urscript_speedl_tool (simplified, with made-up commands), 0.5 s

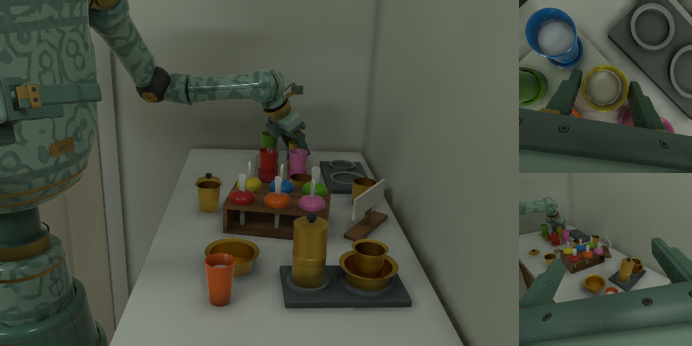R -234 158 660, 75 7 66, 64 -35 -69, 110. L 111 439 1355, 43 86 27, 53 1 -85, 58. Base. Camera 1326, 1 35 94, 100 -2 0

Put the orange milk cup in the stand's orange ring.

right: speedl(in_tool([0.000, 0.000, 0.000, 0.00, 0.00, 0.00]), a=5)
right: rq_move(0)
left: speedl(in_tool([0.033, 0.000, -0.057, 0.00, 0.00, 0.00]), a=5)
left: rq_move(121)
set_base([0.000, 0.000, 0.000])
